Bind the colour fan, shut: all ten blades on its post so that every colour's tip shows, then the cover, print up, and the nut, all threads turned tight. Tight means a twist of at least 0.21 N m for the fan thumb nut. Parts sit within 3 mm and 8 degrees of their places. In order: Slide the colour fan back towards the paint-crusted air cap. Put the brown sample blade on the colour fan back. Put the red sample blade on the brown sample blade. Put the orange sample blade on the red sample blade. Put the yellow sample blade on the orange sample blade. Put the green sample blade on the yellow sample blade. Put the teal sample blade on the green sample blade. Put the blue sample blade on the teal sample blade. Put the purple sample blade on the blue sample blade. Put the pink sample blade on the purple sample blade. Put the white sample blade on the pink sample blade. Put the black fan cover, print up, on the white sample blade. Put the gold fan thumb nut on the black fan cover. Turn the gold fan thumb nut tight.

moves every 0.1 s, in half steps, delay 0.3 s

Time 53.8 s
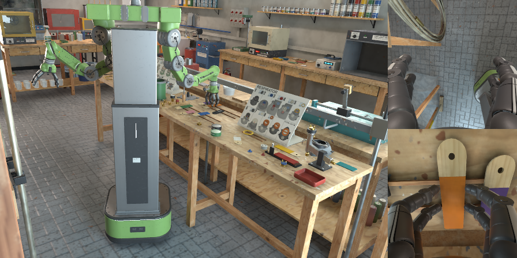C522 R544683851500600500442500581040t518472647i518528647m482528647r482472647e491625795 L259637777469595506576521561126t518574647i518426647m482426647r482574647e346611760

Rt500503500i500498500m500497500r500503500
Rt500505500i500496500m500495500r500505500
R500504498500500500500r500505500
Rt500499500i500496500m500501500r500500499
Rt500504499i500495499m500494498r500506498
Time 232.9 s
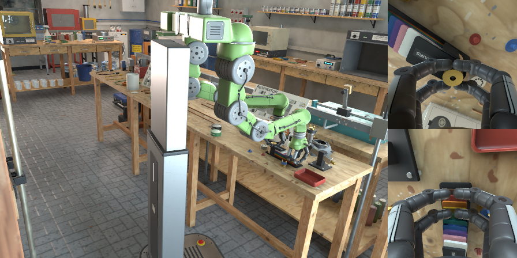C522 R640684618511599509418514444003t518490630i518509630m482510631r482491630e569622570 L617678650500600500418500557000t518507629i518493630m482491630r482509630e540609645

L498498498500622500500
L500496498500622500500t500495498i500511494m500510495r500488494
L500496500500622500500t500494498i500512494m500510494r500487493
L498496500498622498500m500510494
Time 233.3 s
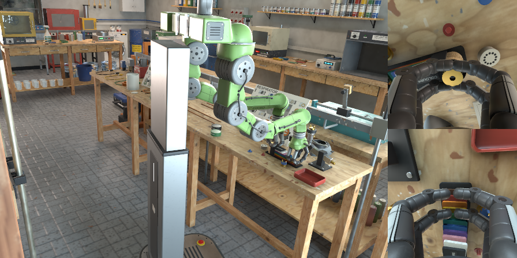C522 R640684618511599509418514444003t518490630i518509630m482510630r482491630e569622570 L617678650500600500493500600000t518506627i518495628m482495628r482506628e540612645

L496496497500616500500t500494497i500513493m500511493r500485492
L498498498500574500500t500494496i500514492
L498498498500530500500
hold
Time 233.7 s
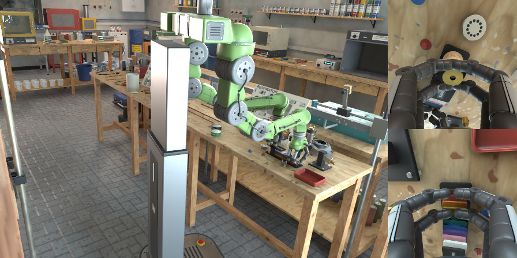C522 R640684618511599509418514444003t518490630i518509630m482510630r482491630e569622570 L617678650500600500571500570000t519504629i518494629m482497629r482507630e540615645

hold
L498498500500524500500t500494496i500516492m500511492r500483491
L498498500500546500500i500515492r500484491
L498498498500552500500t500499498i500509495m500504495r500490494
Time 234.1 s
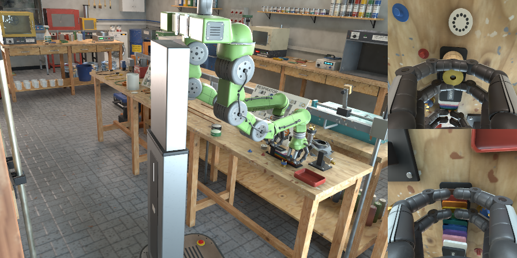C522 R640684618511599509418514444003t518490630i518509630m482510630r482491630e569622570 L617677650500600500580500560000t519504629i518494630m482498630r482507630e540615645

L498498498500550498500t500508500i500497498m500492498r500502498
L498500498500546498500t499516503i500488500m500483500r500510500
L498498498500540500500t499517502i500486501m500481502r500510500
L498498498500532500500t499517503m500482503r500507500
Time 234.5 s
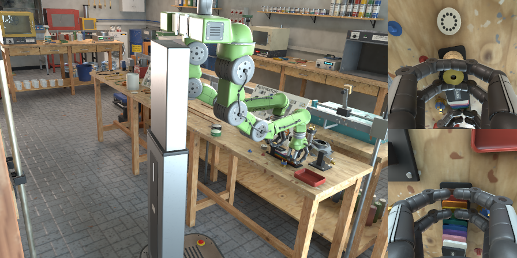C522 R640684618511599509418514444003t518490630i518509630m482510630r482491630e569622570 L617677650500600500595500531000t519503629i518493630m482498629r482510631e540616645

L501500496500524500500t500515502i500495501m500493501r500502499
Rr500499500 L503500494500514500500t500513502m500499500r500498499
Lt500512503r500496499
L499500496t500505501
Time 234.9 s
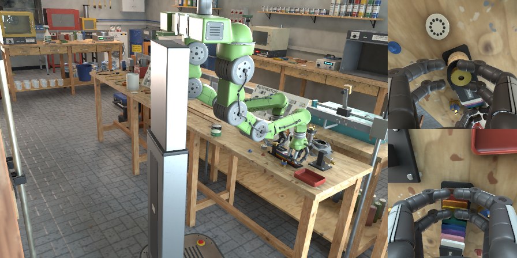C522 R641684617512599508418514444003t518490630i518509630m482510630r482491630e569622570 L617677651500600500600500508019t518516629i518481631m482479631r482524631e540617645

Lt500496500r500497500
R496504499m500502502 Lt500493499
Lt500492499i500503500m500504500r500497500
L504500503t500497498i500503499m500502499r500498499
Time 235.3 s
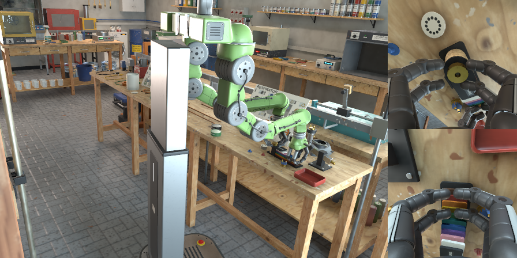C522 R641684618511599509418514444003t518490630i518509630m482510631r482490630e569622570 L617677650500600500600500505029t519526632i518481631m482480631r482520630e540617645

R496500499 L508500503t500498498i500504498m500504498r500497498
R498486500m500502503 L509498504t500497498i500504498m500504498r500496498
R496466497 L508496503
R496440491m500500499 Lt500500501i500499501m500499501r500501501
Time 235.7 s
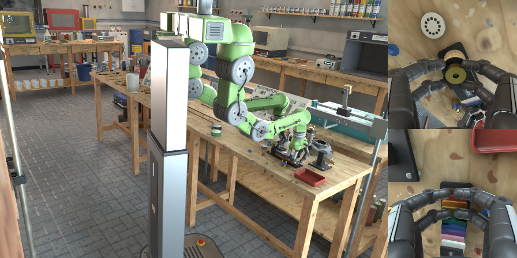C522 R640684618511599509418514444003t518490630i518509630m482510631r482490630e569622570 L618678650500600500600500505021t519520630i518483630m482483630r482518630e541617645

R490424478498500500500m500498498 Lt500496502m500503502r500497502
R484420454
R478426433m500499499 L500498498t500495501i500499501m500504501
R475428424496500501500 L505498493t500495500m500503500r500496500
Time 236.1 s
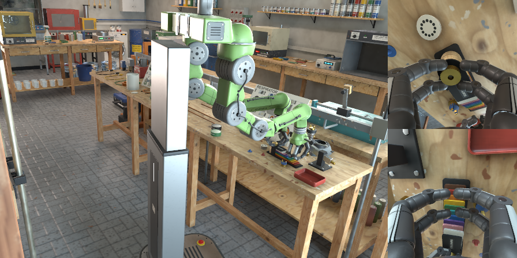C522 R640674616512599508419514444003t518490630i518509630m482511632r482490630e567620569 L619677651500600500600500505018t519518630i518484630m482485630r482516630e542616645

R475430424 L512498488500498500500t500499499i500503499m500503498r500498499
R477432427496500501500 L520500481t500499498i500505498m500504497r500497498
R478440433 L525500476500496500500t500499498i500506498m500505498r500496498
R483456450496500501500 L529498473500496498500m500503499r500497499
